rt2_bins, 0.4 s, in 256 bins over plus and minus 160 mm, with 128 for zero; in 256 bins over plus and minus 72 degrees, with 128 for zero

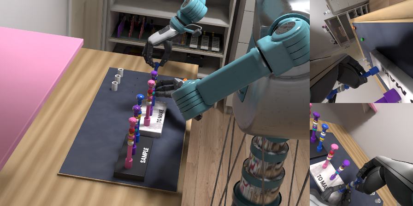R 419 -101 197, 0 0 -100, 97 26 0, 17, tips 9 29 124, 22 59 124, 4 64 126. L 416 -103 83, 93 0 -37, 0 100 -1, 4, tips 14 -38 124, 21 -58 125, 3 -57 125. Base. Camera 305 1497 939, 6 -87 -49, -99 -12 10

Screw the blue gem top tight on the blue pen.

0 128 128 129 128 128 128 162 131 120 128 128 138 128 128 135 127 128 127 134 128 128 128 255 128 128 128 128 125 130 128 128 128 128 128 128
